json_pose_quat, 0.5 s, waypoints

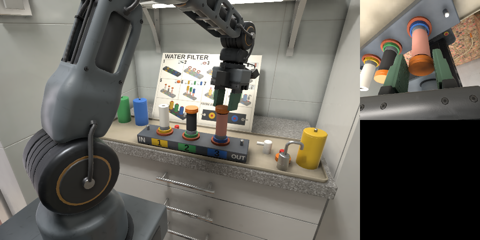R 451 -178 158, -16 7 -98, -42 -91 0, 39. Camera -133 -261 364, 85 33 -40, 36 -93 -2
{"arm": {"position": [0.451, -0.178, 0.158], "rotation": [0.019, -0.972, 0.217, 0.087], "gripper": 0.039}}

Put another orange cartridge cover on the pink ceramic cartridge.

{"arm": {"position": [0.451, -0.178, 0.145], "gripper": 0.033}}
